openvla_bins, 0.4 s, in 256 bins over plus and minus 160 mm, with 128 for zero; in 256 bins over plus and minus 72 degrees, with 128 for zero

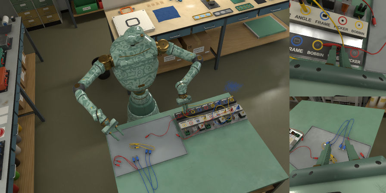R -167 272 1614, 71 70 8, -60 66 -46, 40. L 335 119 1911, 24 93 27, -95 28 -12, 10. Base. Camera 1640, -9 -64 -77

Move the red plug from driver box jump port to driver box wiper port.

128 128 128 128 128 128 92 129 133 135 130 127 128 1 128 128 128
